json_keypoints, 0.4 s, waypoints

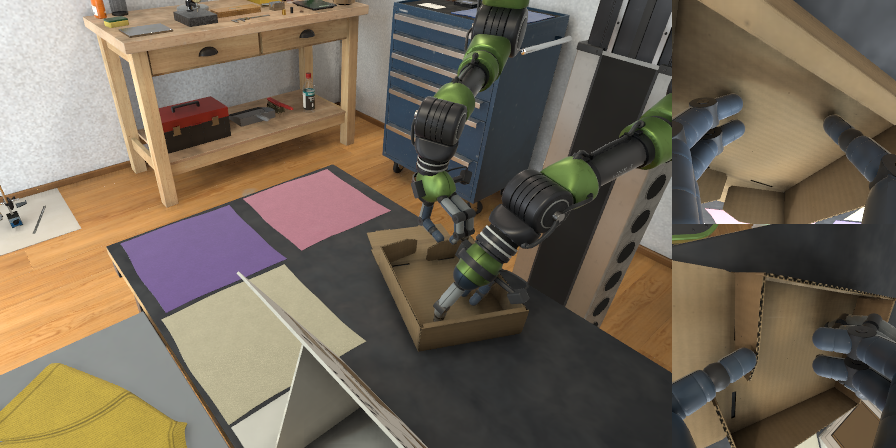R 391 27 57, 2 59 -81, 3 81 59, 40, tips 0 -29 129, 12 28 131, -12 28 131. L 469 135 22, 1 -25 -97, 99 15 -3, 64, tips 0 41 145, 12 -41 146, -12 -40 146. Base. Camera 962 540 617, -43 -70 -58, -86 51 1
{"right": {"points": [389.2, -44.2, 154.1, 390.1, 2.2, 39.4, 391.9, 50.9, 75.0], "thumb": [0.0, -29.1, 129.1], "index": [11.5, 28.4, 130.8], "middle": [-11.5, 28.2, 130.8]}, "left": {"points": [467.3, 164.9, 137.8, 510.3, 140.9, 20.5, 426.9, 128.6, 22.8], "thumb": [0.0, 41.3, 145.3], "index": [11.5, -40.6, 146.4], "middle": [-11.5, -39.6, 146.3]}, "base": [0.0, 0.0, 0.000]}

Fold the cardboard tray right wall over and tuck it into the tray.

{"right": {"points": [361.0, -85.4, 164.0, 369.7, -40.1, 49.2, 380.6, 7.0, 84.1], "thumb": [0.0, -29.1, 129.0], "index": [11.5, 28.3, 131.2], "middle": [-11.5, 28.1, 130.9]}, "left": {"points": [459.8, 165.1, 124.3, 506.9, 140.9, 8.3, 421.3, 128.1, 8.4], "thumb": [0.0, 41.5, 145.3], "index": [11.5, -43.7, 149.4]}}
